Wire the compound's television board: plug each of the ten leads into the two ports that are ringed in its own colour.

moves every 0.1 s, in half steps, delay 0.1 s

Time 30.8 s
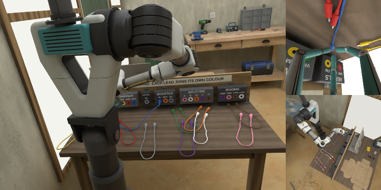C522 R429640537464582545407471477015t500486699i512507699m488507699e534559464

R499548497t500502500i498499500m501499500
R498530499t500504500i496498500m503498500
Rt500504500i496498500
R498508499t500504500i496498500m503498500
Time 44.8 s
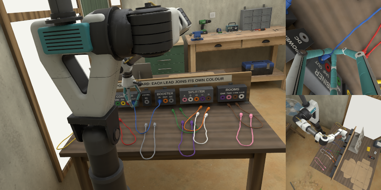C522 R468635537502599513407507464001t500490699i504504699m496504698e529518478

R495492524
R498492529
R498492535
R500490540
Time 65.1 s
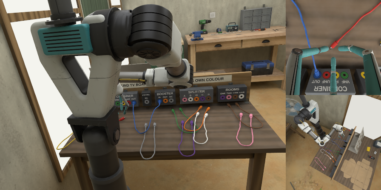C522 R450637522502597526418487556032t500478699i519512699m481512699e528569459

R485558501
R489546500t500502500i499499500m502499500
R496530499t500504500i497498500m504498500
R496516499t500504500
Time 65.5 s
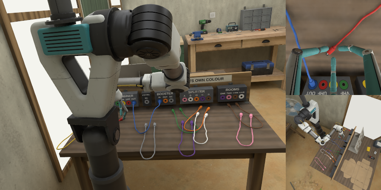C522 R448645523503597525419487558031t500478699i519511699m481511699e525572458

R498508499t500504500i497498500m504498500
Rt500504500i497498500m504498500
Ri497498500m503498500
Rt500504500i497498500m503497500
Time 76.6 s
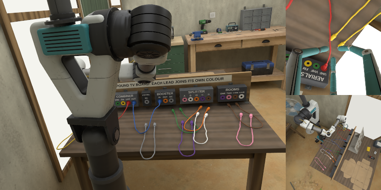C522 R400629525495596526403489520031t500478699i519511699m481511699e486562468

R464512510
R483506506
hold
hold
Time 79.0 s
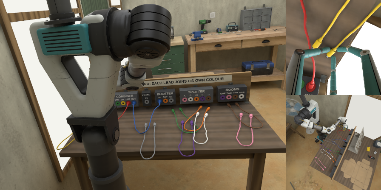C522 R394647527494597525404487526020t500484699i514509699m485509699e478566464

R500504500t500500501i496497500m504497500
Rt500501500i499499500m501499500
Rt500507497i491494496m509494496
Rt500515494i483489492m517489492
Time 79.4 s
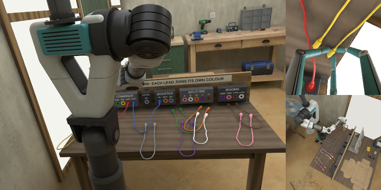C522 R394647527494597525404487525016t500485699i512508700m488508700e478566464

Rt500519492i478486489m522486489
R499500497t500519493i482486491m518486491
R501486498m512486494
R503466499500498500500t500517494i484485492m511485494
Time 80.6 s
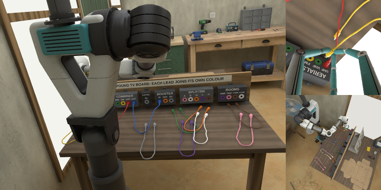C522 R411628534497597525400496504007t500485699i506505697m493505698e494557472

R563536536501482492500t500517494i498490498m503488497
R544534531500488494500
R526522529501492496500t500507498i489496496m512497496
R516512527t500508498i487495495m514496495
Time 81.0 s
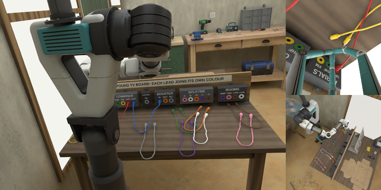C522 R419634539498597525400499496000t500493696i505501696m494500697e498557472

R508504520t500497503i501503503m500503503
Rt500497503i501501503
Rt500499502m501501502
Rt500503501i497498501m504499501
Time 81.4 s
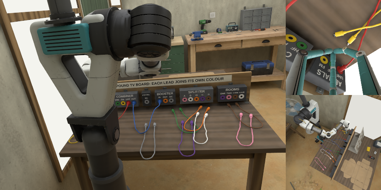C522 R421634542498597525400500495002t500491699i506503699m494503699e498556472

Rt500504500i496498500
R499496497t500497501i503502500m496503500
R499488487t500491500i509505499m491506499
R498480478500504500500t500486500i513508499m487508499
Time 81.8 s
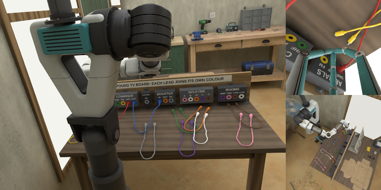C522 R421634542498597525400500495007t500489700i508505700m491505700e498556472

R500482470500514504500t500489500i511507500m489506500
R503488469500526506500t500494500i506504500
R505498470499536508500m498501500
R507502470498544510500
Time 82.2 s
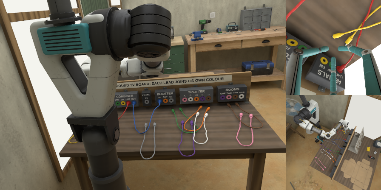C522 R421632537498597526400497505031t500478700i519511700m481511700e501558471

R509506469500548511500
R509506469500550513500
R508506473500546511500
R507504475500542511500
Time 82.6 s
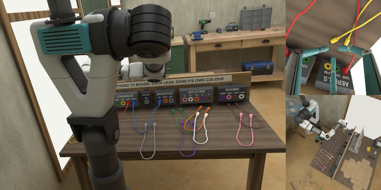C522 R423633533499597526405491530031t500478700i519511700m481511700e503563468

R505504481500532506500
R503502486500524504500
hold
hold
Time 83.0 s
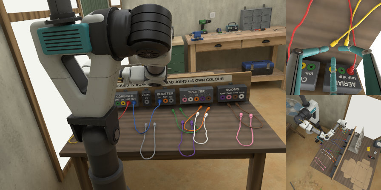C522 R423634531499597526411488543031t500478700i519511700m481511700e503566467

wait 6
R496498499
hold
hold
hold
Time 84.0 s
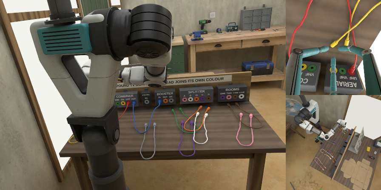C522 R423634531500597526412488545031t500478700i519511700m481511700e503567466

hold
R490512498499500502500
R483528500
R483550500
R487562500
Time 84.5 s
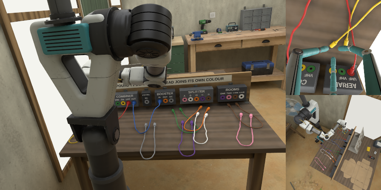C522 R422635531499597526412487545031t500478700i519511700m481511700e502567466

R494560500
R496550499t500504500i498498500m503498500e493512491
R498532499t500506500i496497500m505497500e497506497
R499518497t500506500i496497500m505497500e499502497
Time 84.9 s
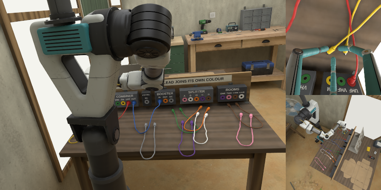C522 R421644531499597525412487545030t500479700i519511700m481511700e499570464

R499508497t500506500i495498500m505497500
Rt500506500i495498500m505497500
Rt500501500i495498500m505497500
Rt500505498i495496498m506496498
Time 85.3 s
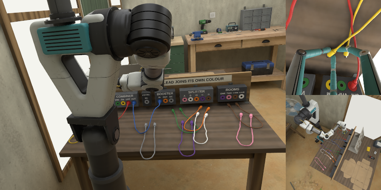C522 R421647531499597526412487545017t500486700i514509700m487508700e499570464

Rt500512495i487491494m514491493
Rt500520492i480487490m521486489
R498500499t500521492i480486490m521485489
Rm517484491
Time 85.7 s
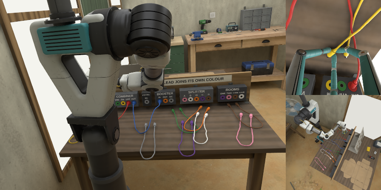C522 R421647531499597526412487545011t500487699i509507698m492508698e499570464

R498496499t500514495i489490495m509487495
R498482499503498499500i487491494m512489494
R498464499503494497500
R499454497507482492500
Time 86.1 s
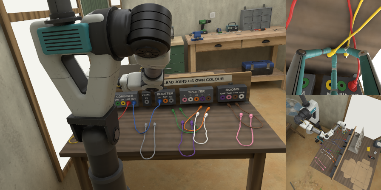C522 R421647531499597526412487545011t500487699i509507698m492508698e499570464

R498452495510470489500
R497454497514462486500
R496458499515458482500
R497466508515456482500
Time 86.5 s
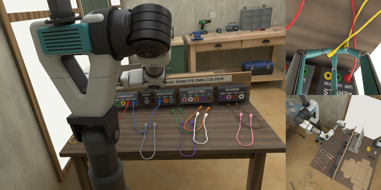C522 R421639531500595531405490530011t500487699i509507698m493508698e502566466

R496476516516454480500
R495486524515456482500
R494494528514458484500
R495498530513466488500
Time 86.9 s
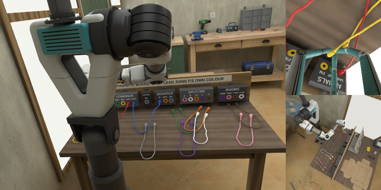C522 R421635534501592538400497509011t500487699i509507698m493508698e504563468

R496500533510474491500e501478513
R499500532507484494500
R501498532
hold
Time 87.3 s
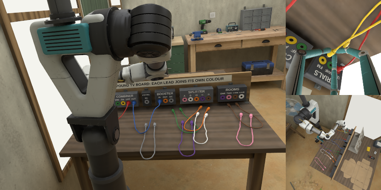C522 R420635540500590544400503493011t500487699i509507698m493508698e503559471

hold
R499498504
hold
hold
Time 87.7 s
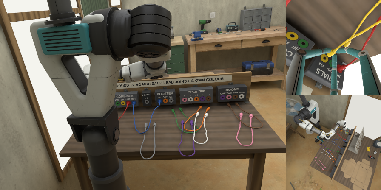C522 R421635542499590544400503492011t500487699i509507698m493508698e503559471

hold
R498498506500502500500
R498496512498504499500
R499496519
R501496522
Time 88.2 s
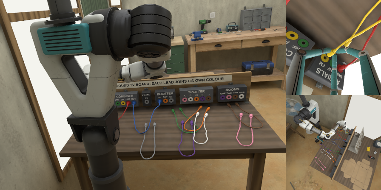C522 R421635543500590544400503493011t500487699i509507698m493508698e502558471

R501496520504502500500
R502498518508502501500
R500498513511500500500
R500498511511500498500
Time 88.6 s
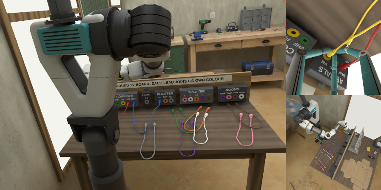C522 R421635546500589545400504494011t500487699i509507698m493508698e501558471

Rt500516494i485488493m514488494
R500498506507500498500t500518494i482487492m516486493
Rt500520492i480486490m518485491
Rm517485491
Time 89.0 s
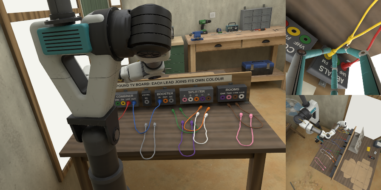C522 R421635547501587549400504494010t500487699i509507698m494508698e501559471

Rt500520493
hold
Rt500523491i476483488m521482488
R502496505500498500500t500527489i472481485m525480485
R502498507500496500500i471480485m526479485
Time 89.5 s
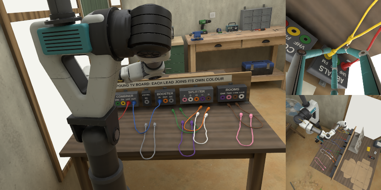C522 R421635547501587549400504494009t500487699i509507698m495508698e501559471

R501496513502498501500i471480484
R501496520503502499500m524479485
R500496523503506499500
R499496525m522478486
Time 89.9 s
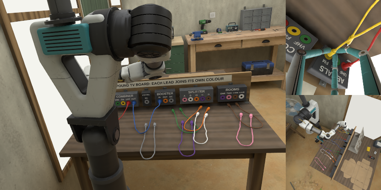C522 R421635547501587549400504494009t500487699i510507698m496508697e501559471

hold
hold
R499496504t500528488i470482484m524480485
R498498493
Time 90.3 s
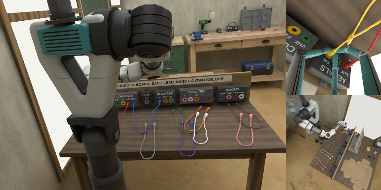C522 R421635549502587549400504496009t500487699i510507698m497508697e500559471

R499498491
hold
hold
Rt500524490i475483487m520480488
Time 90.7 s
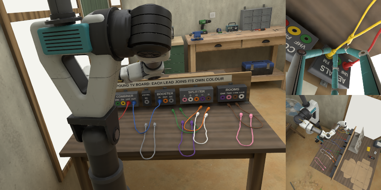C522 R421635548502587550400505496009t500487699i509507698m497509697e500559471

Rt500526490i473482486m522479487
Rt500527489i472481485m524478486
Rt500521492i479485490m518483490
Rt500507498i493495497m506494497
R498496495t500499500i501500500m499500500
R498496493t500499500i501501500m499501500
R498496493t500499500i502501500m499501500
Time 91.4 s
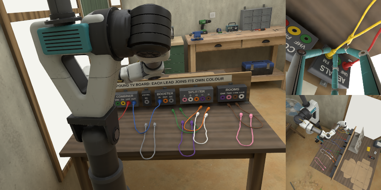C522 R421635548502587550400505496011t500486699i509507698m496509697e501559471

R498488489500502500500t500499500i502501500m499501500
R498478482499502502500i503499501m493497502
R499470468502506507500t500506498i495495498m501492499
R500466453503512514500t500515495i485489494m512487495
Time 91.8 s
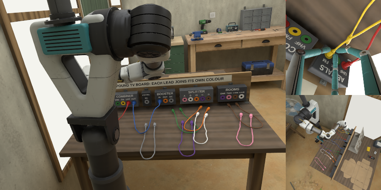C522 R421633546502587550400504496015t500484699i512508699m492508698e502559471

R499466434504518523500t500500501i501500501m496501501e549522484
R498466420506524530500m492505503e554532475
R499472410505526532500
R502478409505528532500
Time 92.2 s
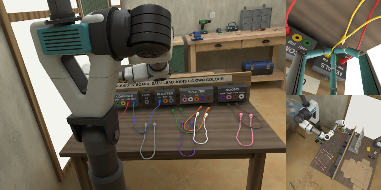C522 R421629538497586551400494504010t500487699i510505698m491505698e508562469

R503482416506524530500
R502486426505522525500
R499490444503516520500
R500492460503512514500
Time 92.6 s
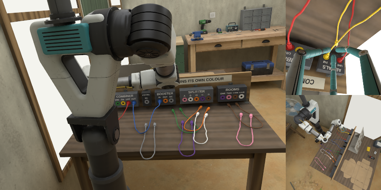C522 R421626525490583555404478517015t500486700i512507699m488507699e516570462

hold
hold
hold
hold
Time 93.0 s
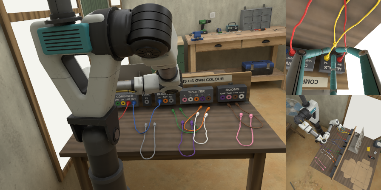C522 R421625520488582557407472521015t500486700i512507699m488507699e518573459

hold
R497514497
R495534496
R495564496498500499500
R496588499e495526479
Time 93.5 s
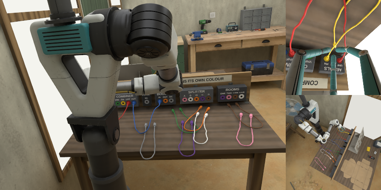C522 R421627520488582556407472521015t500486700i512507699m488507699e517574459

R496596499e496528477
R498592499e495526479
R498572499e496520482
R499554497t500504499i498499500m502499500e497514486
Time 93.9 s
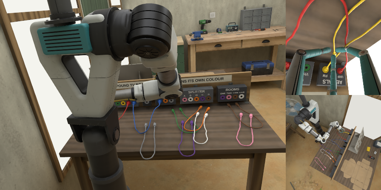C522 R421642520488582556406472522015t500486700i512507699m488507699e516579455

R499532497t500506499i496498500m504498500
Rt500505500
R498508499t500504500i496498500m504498500
R498504499t500504500i496498500m504497500
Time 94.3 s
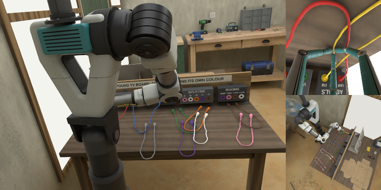C522 R421647520488582556406472521006t500491699i508505699m492505699e516580454

R501502498t500504500i497498500
R506500496t500504500i497497500m504497500
R526498493t500504500i496497500m504497500
R549498488t500505500m505497500
